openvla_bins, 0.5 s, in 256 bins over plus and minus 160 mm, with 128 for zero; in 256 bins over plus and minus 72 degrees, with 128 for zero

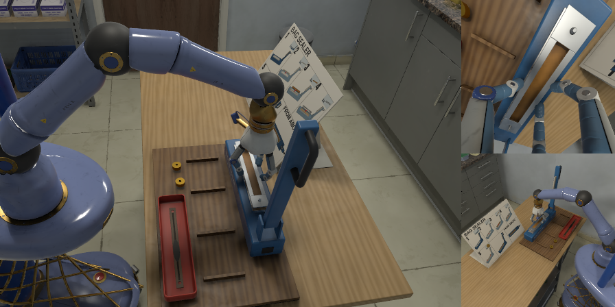R 62 42 1017, -7 72 69, 98 -8 17, 46, tips 0 -35 147, 24 17 145, -24 17 145. Base. Camera 818, 7 -73 -68

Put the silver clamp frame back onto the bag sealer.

128 130 131 128 128 128 56 128 124 129 129 130 129 127 130 129 128 128 128
